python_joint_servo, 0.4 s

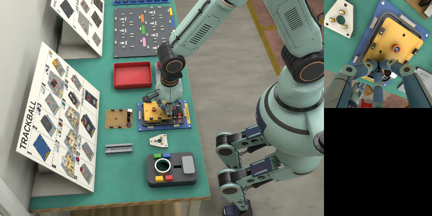R joints -10 17 118 -8 34 99, 394 65 55, 2 -4 -100, 13 -99 4, 7, tips 0 -10 146, 10 6 146, -11 7 147. Torso joints 189. Base. Camera 385 809 972, 3 -63 -78, -100 -5 1
arm.servo_j([-0.181, 0.292, 2.060, -0.133, 0.596, 1.727])
arm.gripper.move(0.007)
arm.move_thumb(0.000, -0.010, 0.146)
arm.move_index(0.010, 0.006, 0.146)
arm.move_middle(-0.011, 0.007, 0.147)
torso.move(0.189)
base.move(0.000, 0.000, 0.000)

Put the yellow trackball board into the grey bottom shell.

arm.servo_j([-0.180, 0.305, 2.064, -0.139, 0.580, 1.733])
arm.gripper.move(0.000)
arm.move_thumb(0.000, -0.005, 0.144)
arm.move_index(0.002, 0.002, 0.142)
arm.move_middle(-0.002, 0.001, 0.142)
